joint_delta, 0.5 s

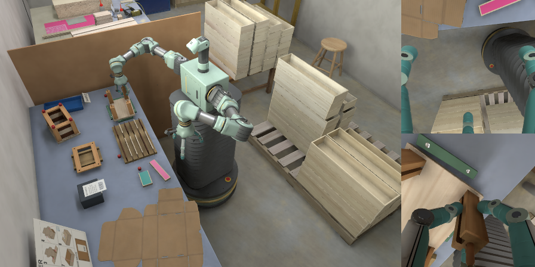R joints 98 87 -105 102 -120 102 -9, 356 -527 79, -5 5 -100, -99 13 5, 26, tips 0 -17 147, 19 12 147, -21 11 148. L joints 128 65 -99 111 -117 137 -79, 382 353 319, 0 0 -100, 24 -97 0, 142, tips 0 82 147, 71 -41 147, -71 -41 147. Torso joints 308. Base. Camera 911 1228 1444, -40 -57 -72, -82 58 0

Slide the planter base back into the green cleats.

R499500500501499499501484t500507497i493492496m514495493 B500500500
